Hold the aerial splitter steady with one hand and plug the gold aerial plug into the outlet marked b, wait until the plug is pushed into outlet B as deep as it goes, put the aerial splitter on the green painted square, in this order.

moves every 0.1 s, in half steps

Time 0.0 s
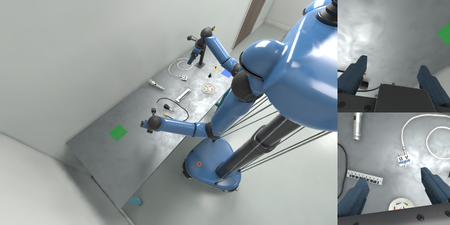C557 R545704502469595510532501595094e617681448 L471738372478591535406471516094e562694346

hold
B501504505
B502515518
B503528534
B504539547
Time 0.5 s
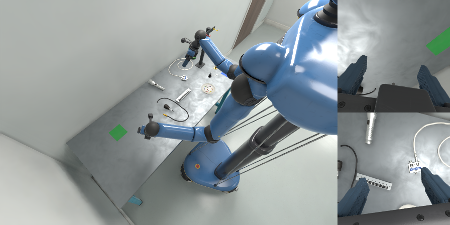C557 R530704492467594507525502597094e607681444 L465736357475591532405471509094e558694339

B504546555
R489498488 B504549558
B504546556
B503539547
B502528534
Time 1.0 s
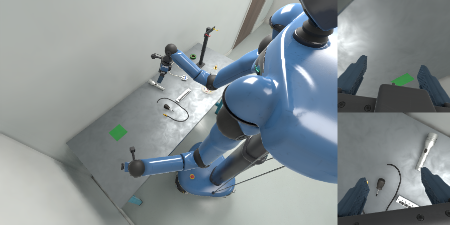C557 R484704452468595501505500600094e572681422 L448739307470591528405472490094e546694310

B501514518
hold
hold
hold
hold
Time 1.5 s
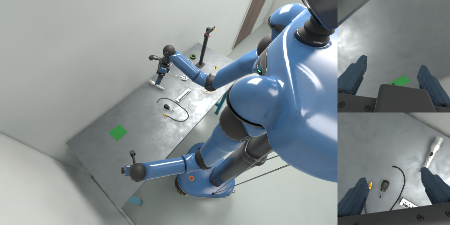C557 R483704451467594500503501600094e568681419 L450737305469591526405471488094e545694306

hold
L498502493
hold
hold
hold
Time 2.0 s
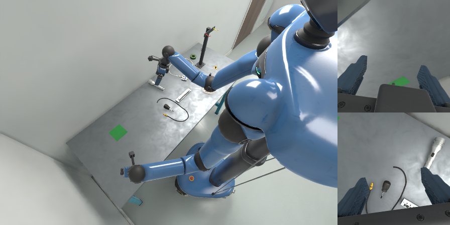C557 R482704449467595500503501600094e567681419 L449738304469591527405471488094e545694306

R505502506 L501498504497502501500
R514510515500502500500 L500502513495516503500
R527518527 L499504525490532505500
R544528545500504500500 L498504541482550509500
R559538560500506500497 L499504556477564512500
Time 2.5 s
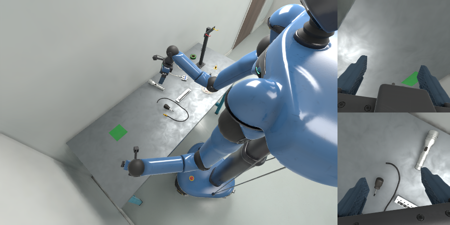C557 R490709458467595501506501600094e572683420 L449739311472592526408466520094e544694306

R570546572500508500500 L501504565476576516500
R574548578502508501495 L501506570476582516500
R576550578502508501500 L503506570474584515500
R576550578500508500500 L503506570476584516500
R575550576500508500500 L506506569478584516500
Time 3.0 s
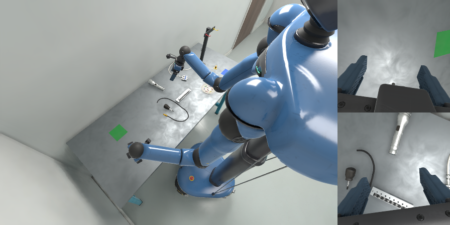C557 R512723479467594503513501599089e585687422 L450740331477594524458468585094e542694308

R575548576502508501500 L508506569478586516500
R575548576502508501500 L510506568478586516500
R576548578502508501496 L514504569479586514500
R576550578502508501500 L518504571479586514500
R572548577502508501500 L520506571481586515500
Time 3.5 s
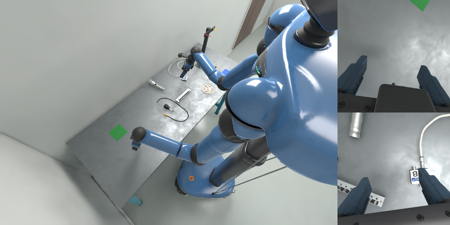C557 R533737500466594506520501598085e593688427 L454742350482596521541488591094e540693312

R564542568500506500500 L523504568481584515500
R554534555500506500500 L523502566481584515500
R540524540 L525504567483586515500
R527516527503504499500 L530504566483588514500
R513506512 L532504565481586513500
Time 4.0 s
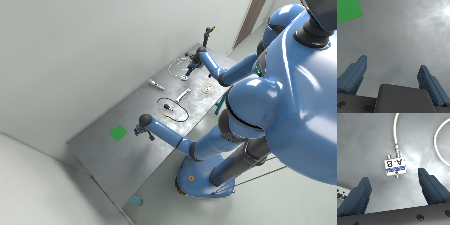C557 R545745512467594508525500597085e596686433 L462743369484597517595511530094e539693316

R503500503 L536502566483586515500
L539502563483586515500
L540502561483586514495
L542500561483586514500
L546500561483586514489
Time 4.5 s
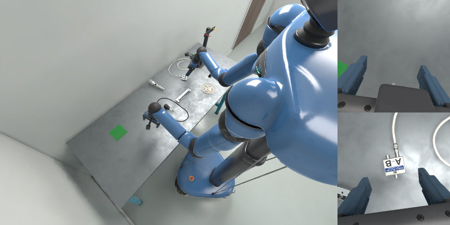C557 R545744512467594509525500597085e596686433 L474744386483597515582522448090e540693320

L548502559483586514500
L549502557483586514490
L552500554483586515500
L555500553483586515488
L557500553481586513500
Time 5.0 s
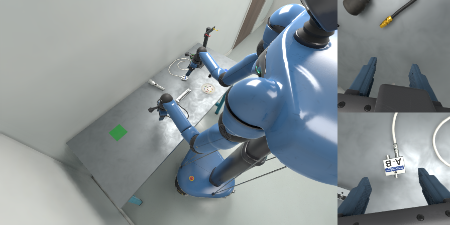C557 R545744512467594509525500597085e596686433 L489744402480597513512516402061e541692325

L557500551481584513492
L549498545484574512500
L541498536486562510497
L531500527491546508500
L522500517494530505500
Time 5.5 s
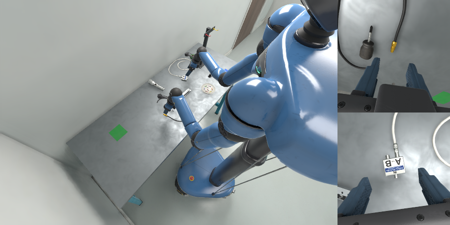C557 R545744512467594508525500597085e596686433 L500744412478597513453501411050e543691330

L510500509497514501500
hold
L500498500500500500500
hold
R500502500500500500491 L500502500500500500470
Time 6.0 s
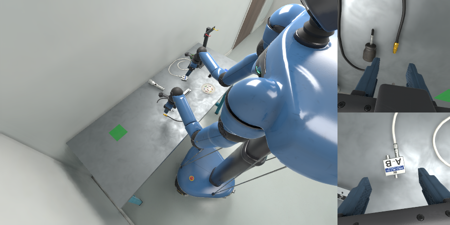C557 R545745512467594508525500597085e596686433 L501744413478597513450500413050e544691331

R498520499 L499520497
R496538501 L497540497500498500500
R491556501 L494558498
R489564503500498500500 L494566500502498501500
R489560501 L494562500
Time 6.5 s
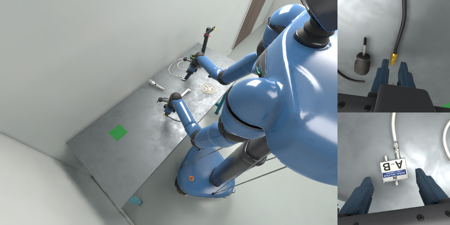C557 R543758512467594508524500597076e594685436 L500758412477597513451500413020e543691331

R489550503 L493552502
R491540501 L493540502
R491528501 L493530502
R496514501 L496516501
L500504500
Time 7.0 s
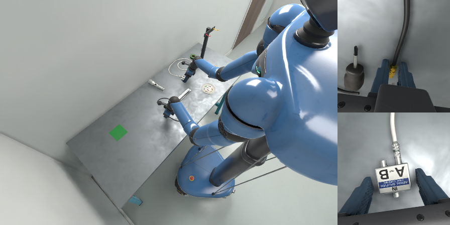C557 R541766513467594508524500597076e591682441 L498767413477597513451500413020e542690334

R500500500
hold
hold
R500498500
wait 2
L499498497
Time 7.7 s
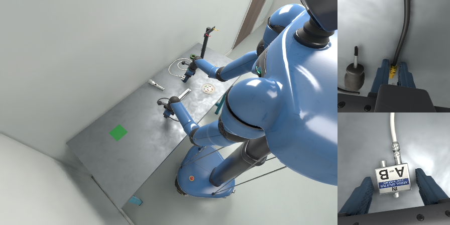C557 R541766513467594508524500597076e591682441 L498767413477597513451500413020e542690334

hold
L500500500
hold
hold
L500500500498498499500
R500500500500500500460 L501500503498498499480
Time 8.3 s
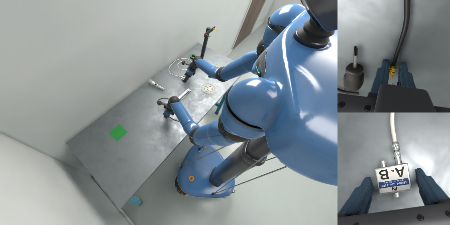C557 R541766513467594508524500597076e591682441 L498767413477597512452500412020e541690335

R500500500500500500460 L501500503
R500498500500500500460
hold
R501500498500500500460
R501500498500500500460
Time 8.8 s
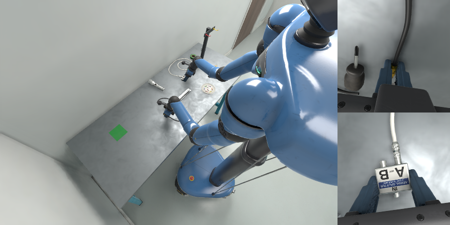C557 R541766513467594508524500597054e591682441 L498767413477597512452500412012e541689335

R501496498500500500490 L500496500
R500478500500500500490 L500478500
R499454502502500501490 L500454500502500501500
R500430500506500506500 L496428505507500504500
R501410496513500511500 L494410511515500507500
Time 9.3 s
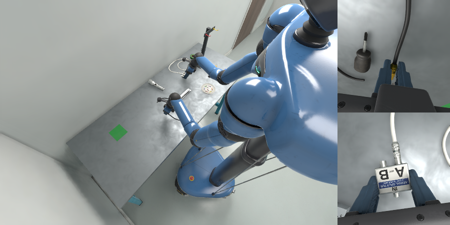C557 R541754513464593511524497597054e593685436 L498755415475596516452502412013e543690332

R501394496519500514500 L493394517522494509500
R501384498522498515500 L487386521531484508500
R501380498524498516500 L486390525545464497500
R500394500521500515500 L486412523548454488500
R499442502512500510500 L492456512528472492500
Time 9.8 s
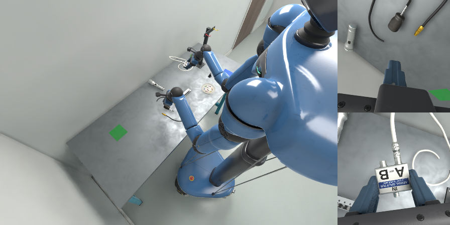C557 R541725512453583529525481595054e600690424 L495728420469586540476534409000e545692325

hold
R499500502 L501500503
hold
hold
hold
